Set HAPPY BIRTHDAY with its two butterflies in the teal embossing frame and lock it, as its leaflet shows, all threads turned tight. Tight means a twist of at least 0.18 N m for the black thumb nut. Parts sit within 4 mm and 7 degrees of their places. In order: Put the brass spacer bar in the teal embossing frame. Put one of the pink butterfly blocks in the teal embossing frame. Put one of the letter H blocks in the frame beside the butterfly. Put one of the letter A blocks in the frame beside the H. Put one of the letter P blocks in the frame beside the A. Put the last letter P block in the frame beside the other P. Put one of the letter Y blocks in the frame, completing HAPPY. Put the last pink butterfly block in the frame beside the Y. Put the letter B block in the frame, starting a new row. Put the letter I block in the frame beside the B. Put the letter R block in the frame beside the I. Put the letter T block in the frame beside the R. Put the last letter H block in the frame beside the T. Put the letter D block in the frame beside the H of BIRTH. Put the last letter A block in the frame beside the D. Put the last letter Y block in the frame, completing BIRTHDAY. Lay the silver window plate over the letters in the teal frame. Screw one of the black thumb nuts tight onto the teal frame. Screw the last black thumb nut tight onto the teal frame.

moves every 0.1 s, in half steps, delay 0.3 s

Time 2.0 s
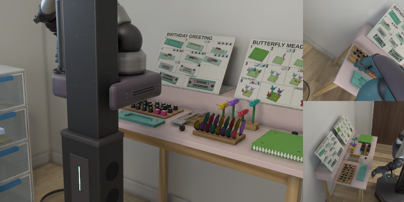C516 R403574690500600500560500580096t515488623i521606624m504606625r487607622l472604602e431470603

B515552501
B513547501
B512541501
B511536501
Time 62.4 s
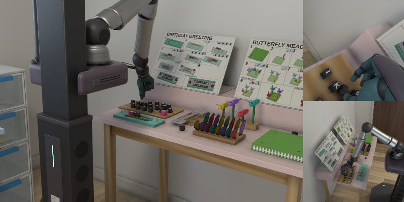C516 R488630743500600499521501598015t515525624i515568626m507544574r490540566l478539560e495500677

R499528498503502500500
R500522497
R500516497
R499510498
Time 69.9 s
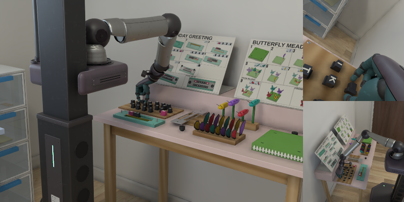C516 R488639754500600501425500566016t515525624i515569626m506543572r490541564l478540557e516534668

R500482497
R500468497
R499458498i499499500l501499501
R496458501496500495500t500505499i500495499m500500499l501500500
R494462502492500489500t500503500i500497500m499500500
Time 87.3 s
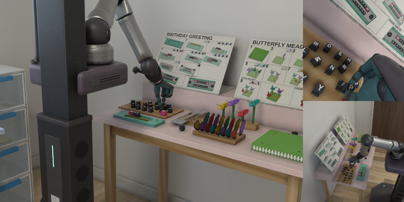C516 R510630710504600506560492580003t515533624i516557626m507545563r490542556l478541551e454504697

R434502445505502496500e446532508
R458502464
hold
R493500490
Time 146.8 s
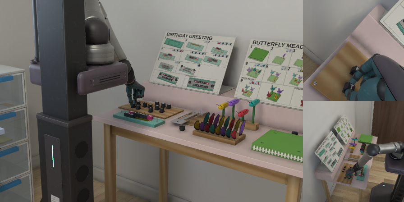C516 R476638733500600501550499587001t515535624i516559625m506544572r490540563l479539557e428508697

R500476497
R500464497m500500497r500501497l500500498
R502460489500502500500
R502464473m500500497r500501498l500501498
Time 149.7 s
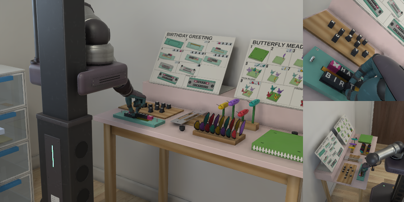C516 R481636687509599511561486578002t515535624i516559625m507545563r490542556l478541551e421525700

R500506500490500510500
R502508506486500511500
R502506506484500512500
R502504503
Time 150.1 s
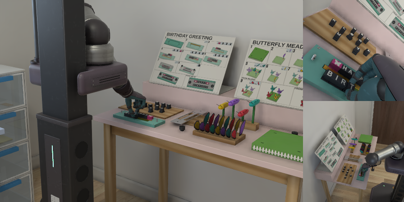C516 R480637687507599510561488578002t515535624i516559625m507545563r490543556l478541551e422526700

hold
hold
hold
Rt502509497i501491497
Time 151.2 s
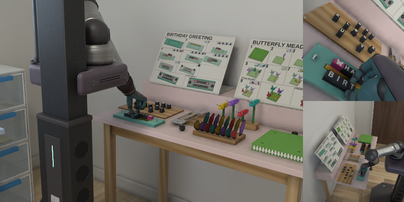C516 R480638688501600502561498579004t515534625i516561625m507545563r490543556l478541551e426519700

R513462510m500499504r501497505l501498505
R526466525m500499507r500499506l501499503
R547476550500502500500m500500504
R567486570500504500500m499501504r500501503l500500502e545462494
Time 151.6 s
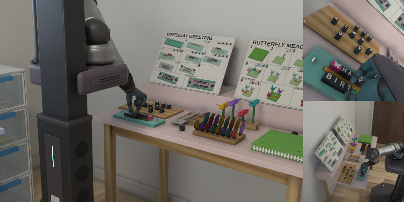C516 R480634687501600502561498579009t515530624i515564625m507544566r490541559l478541553e425516699

R579494583m499500502r500500502e553470498
R586496588499504498500m500500502r500500502e559478499
R586496588500504500500m500500502l500500502e563480501
R586496588500506500500m500500502
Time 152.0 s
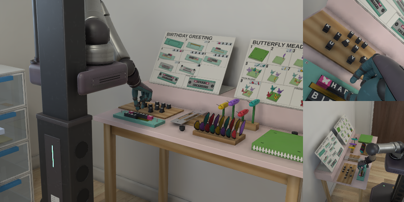C516 R488631696500600502562498578009t515530624i515564625m506544571r490541564l478540557e431508697

R586496588
R585496591500504500500l501499501
R587496590499504498500
R583496588e571502495
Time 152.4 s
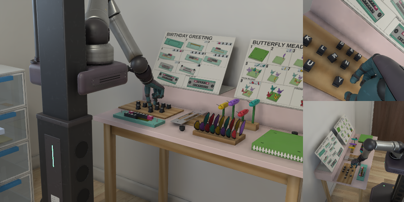C516 R500630709500600501564499577009t515530624i515564625m506543573r490541566l478540559e441504697

R570496570500504500500e559506496
R551496552502504499500e545506497
R530496527e526504498
Re512502499
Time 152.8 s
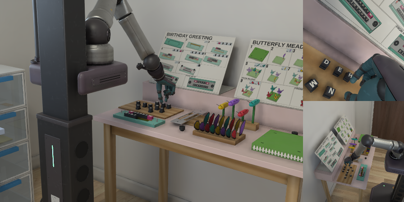C516 R516630727500600500566499575009t515530624i515564625m506543574r490541566l479539560e454503697

R504498502
R500498500500500500500
hold
hold
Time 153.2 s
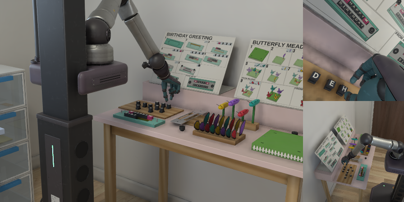C516 R521630732501600501567499574009t515530624i515564625m506543574r490541566l479539560e460504696

hold
R500514497
R500530497
R500538497
R500536497t501505500i501495500
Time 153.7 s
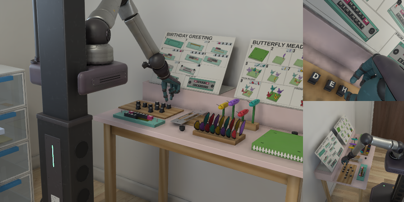C516 R521630732501600501567499574009t515530624i515564625m506543574r490541566l479539560e460504696

R502526499
R500518497t500505500i500495500
R502510499t500501500i500497500
Rt500504499i500495499l500500499
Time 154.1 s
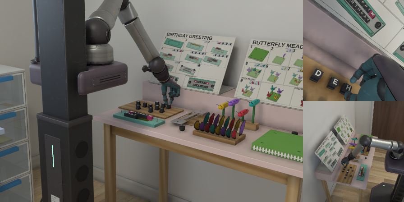C516 R521635732501600501567499574007t515531624i515563625m506543574r490541566l479539560e460509698

Rt501508497i502492497m500500497r500500498l500500498
Rt501512496i502489496r500500497l501500497
Rm500500497r500500497
Rt501512496m500500497r500500497l501501497
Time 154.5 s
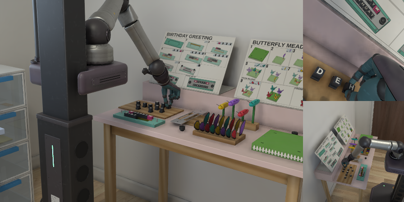C516 R522638732501600501567499574003t515534625i516559626m506543574r490541566l479539560e460511699

R500494497m500500497r500500497
R500486497t502511497i502489496m500500497r500500497l500500498e498492497
R500476497m500500497r500500497l500500498e500480493
R499466498e502470489
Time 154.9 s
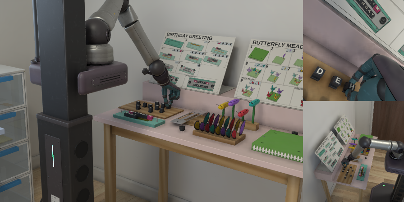C516 R522638732501600501567499574001t515535624i516558625m506543571r490541563l479539557e460511699

R493460490m500500497r500501497l500501498e495464486
R483462478502498499500e480466490
R465472453e458478497
R445486429505496496500m500501498r500501499l500501499
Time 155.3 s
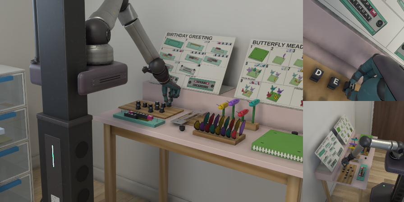C516 R522635732501600501567499574000t515536624i517557625m506544567r490540559l479540553e460509698

R430496410505496496500
R424502397506496495500
R422502396506496495500r499501499e423526510
R423502393508496494500e426534511
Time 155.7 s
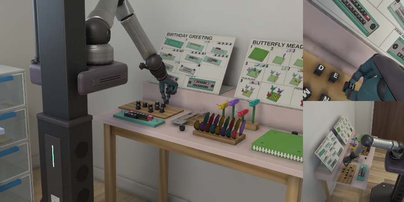C516 R517630726502600502566498575000t515536624i517557625m506544564r490542557l478541552e454504697

R421502394508496494500e430540510
R421502394506496495500e436544508
R422504399506496495500
R425506403505494496500
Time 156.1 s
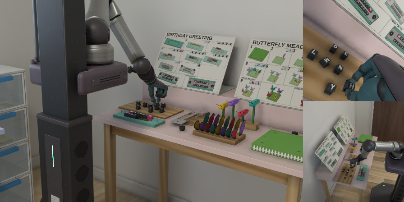C516 R504630710504600506564493576000t515536624i517558625m506545563r490543556l478542551e440508699

R437504415505496496500
R451502434505496496500
R469500456e477534502
hold
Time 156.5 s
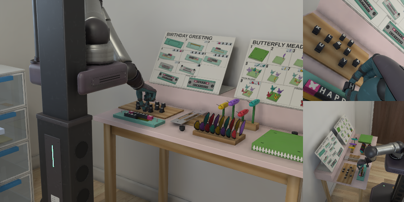C516 R491631693508599510562488578001t515536624i517558625m506545563r490543556l478542551e430516700

hold
R499500496
hold
hold
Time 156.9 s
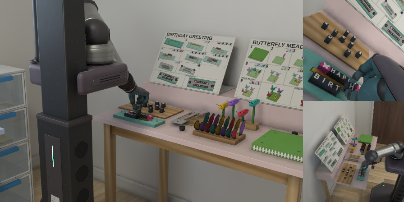C516 R484631685509599512560485578001t515536624i517558625m506545563r490543556l478542551e426522701

hold
R502512499500504503500
R503522498499508506500
R503528498
R502524496
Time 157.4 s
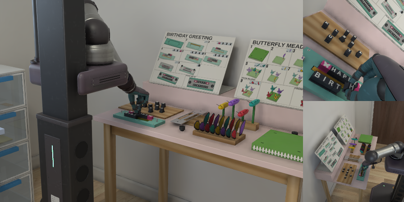C516 R484631685509599512560485578001t515535624i517559625m506545563r490543556l478542551e426522701

R500518497t503511496i501489496
R499512496
R498508497
R496506495500500503500
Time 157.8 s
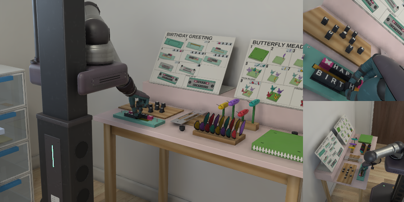C516 R484636684507599511563487576002t515535624i517559625m506545563r490543556l478542551e428525702

R496506498495500506500t500511497
R498506501489500508500
R502506506486500511500
R502508506484500512500
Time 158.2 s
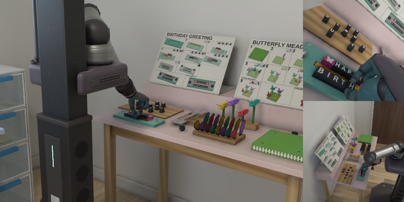C516 R484637684506599511564487576001t517536624i516559625m506545563r490543556l478542551e428527702

hold
R501510502492500506500
hold
hold
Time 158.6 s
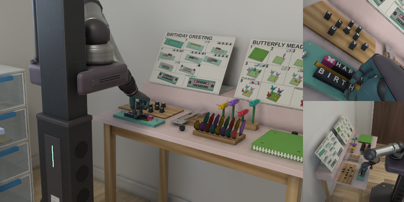C516 R484637685502600505564495577002t517534625i516558625m506545563r490543556l478542551e431521702

R499510498
hold
hold
R499506498t499513496i501491498e493508500
R499502498e493502500
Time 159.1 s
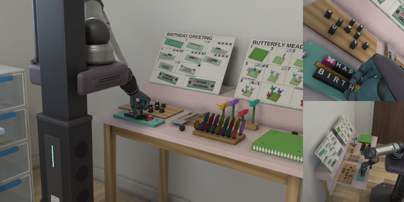C516 R484637685500600502564499577003t517533625i516558624m506545563r490543556l478542551e432518701

R499494498
R499486498500500500500
R499478496505500496500
R500472493511500492500i502488496
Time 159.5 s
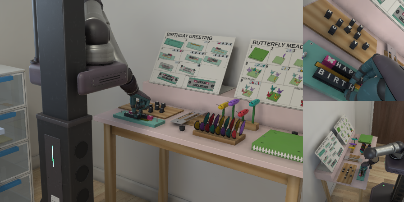C516 R484637685500600502564499577003t516534625i516558625m506545563r490543556l478542551e431518701

R500474493516500488500
R500480493516500488500
R501488494511500492500
hold
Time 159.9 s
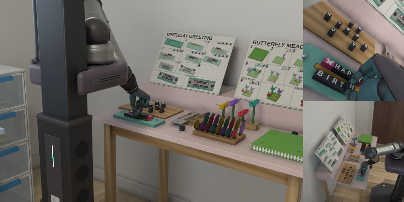C516 R484635685500600502564498577002t515535624i516559626m506545563r490543556l478542551e430517700

hold
R500500497
hold
hold
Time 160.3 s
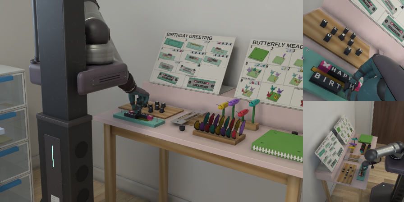C516 R484632685506599510564488576002t515535624i516559626m506545563r490543556l478542551e427520701

hold
R500510497501496502500
R502520496500494503500
R502526496
R502522499498496501500
R500516497
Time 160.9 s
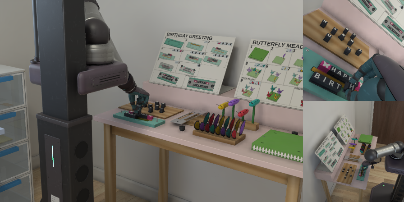C516 R484632685507599511563487576002t515535624i516559626m506545563r490543556l478542551e428521701

R500512497
R499508496
R498506497
R499506498495500504500
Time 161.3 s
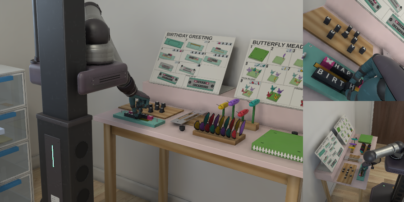C516 R484636684505599510561489578002t515535624i516559626m506545563r490543556l478542551e429525702

R498506501490500507500e505480496
R502506506486500511500
R504504505484500512500
hold
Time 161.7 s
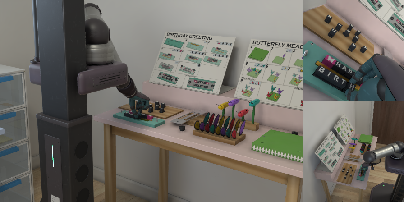C516 R484637684505599510561489578002t515535624i516559626m506545563r490543556l478542551e430526702

R503502500494500505500
Rt503511497
hold
hold
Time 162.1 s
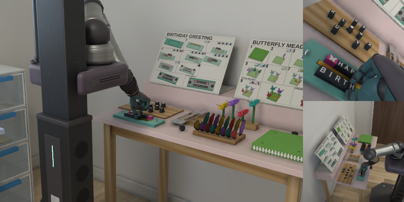C516 R484638685499600502562499579002t514535624i516559626m506545563r490543556l478542551e432520702

R499502498t501509497i501492497
Rt500503499i500497499
R496500498t500499500i500501500
R498498497t500497500i500503500
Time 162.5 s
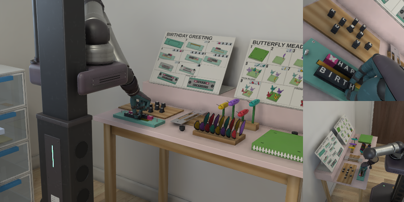C516 R484638685498600501562501579002t515535624i516559626m506545563r490543556l478542551e433520702

R498492497t500496500i499504500
R498484497
R500472497m500499503r500499502l500499502
R500464500i500501500m500497504r500499504l501497503e490462487
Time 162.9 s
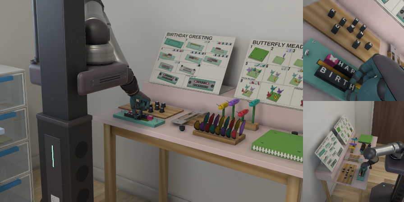C516 R484638685498600500562501579005t515533624i516560625m506545563r490543556l478542551e432519701

R508462514i500501500m500499507r501497505l501498505
R514466532m500500505r500499506l500499503
R528478564m500500503l500500502
R538488591m500500502r500501503l500500502
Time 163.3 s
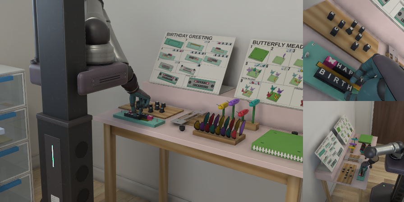C516 R484635685498600501562501579008t515530624i515564626m507543565r490542558l478540553e432515700

R546494608500498497500m500500502r500500502e517466490
R548496614m500500502r500500502l501500502e520476493
R547496617m500500502l501500502e522484496
R548496619e533488498
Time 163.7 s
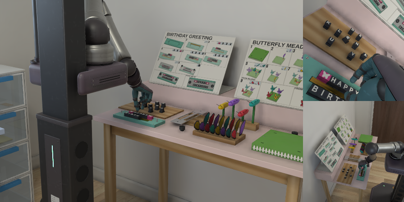C516 R487631694498600501562501579009t515530624i515565626m507542570r490541564l478539557e433507698

R550496617502498499500m500501502e540494500
R549496616
R549496616500498497500
R546496613
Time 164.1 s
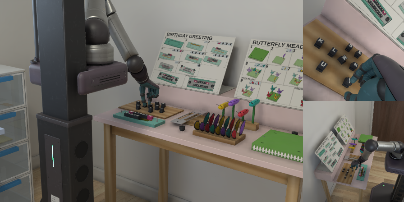C516 R494631711499600500561500579009t515530624i515565626m507542573r490541566l479539559e438503697

R538496594
R529496568
R517496537
R508498517
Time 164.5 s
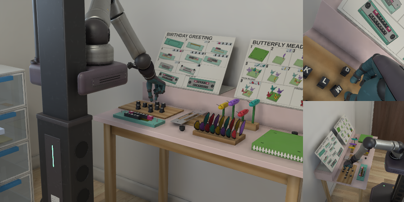C516 R502630731500600500560500580009t515530624i515565626m507543574r490541566l479539559e446503697

hold
hold
hold
R500498497
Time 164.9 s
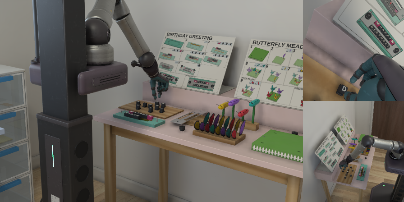C516 R507630743500600500560500580009t515530624i515565626m507543574r490541566l479539559e452503697

R500506497502498499500
R500520497
R499532496
R500534497
R500530497500498500500t500505500i500494500
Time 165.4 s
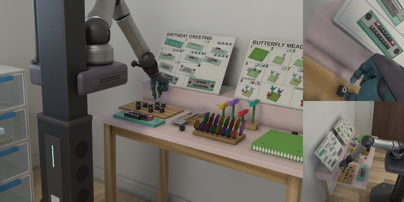C516 R507630743500600501560499580009t515530624i515565626m507543574r490541566l479539559e452504697

R500522497
R500514497t500505500i501494500
Rt500501500
Rt501504498i501494498m499500499
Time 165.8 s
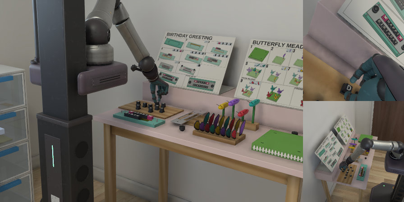C516 R507635743501600501559499580009t515530624i515564626m507543574r490541566l479539559e451509699

Rt501509497i501490496m500500497r500500497l500500498
Rt501512496i502489496l501500497
Rm500500497r500500497
R500498497m500500497r500500497l501501497
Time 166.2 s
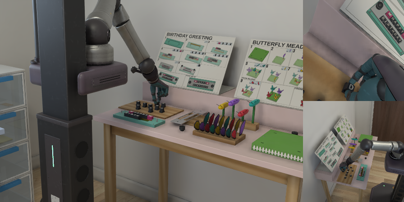C516 R507637743501600501559499581003t515533625i516559626m506543574r490541566l479539559e451511700

R500492497m500500497r500500497
R500484497m500500497r500500497l500500498e493490498
R500470497m500500497r500500497l500500498e497478492
R499462496
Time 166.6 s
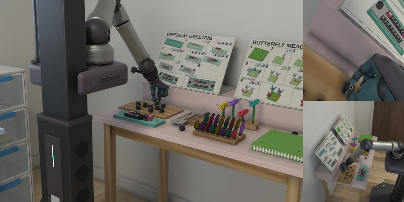C516 R507638743501600501559499581002t515534624i516558625m506544570r490540562l479539556e451511700

R494460482502500499500t502511497m500500497r500501497l500501498
R487466460502500499500
R477478425503502498500
R467490395505502496500m500501498r500501499l500501499
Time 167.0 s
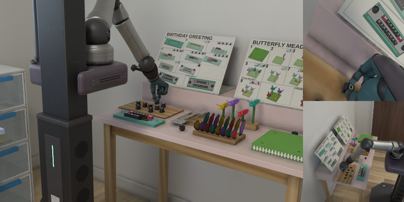C516 R507634743501600501559499581001t515534624i516558625m507544567r490540559l479540553e450508699

R461498377506502495500
R459502368508502494500e432526506
R459502368508502494500r499501499e440534507
R461504367506502495500e452542509
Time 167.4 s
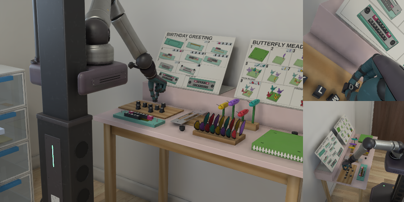C516 R504630733502600502559497581002t515534624i516558625m507544564r490541557l478541551e444504697

R459502368506500495500e460548510
R461504367506500495500e468558514
R461502374508502497500e481564514
R463504383508502497500e490568517
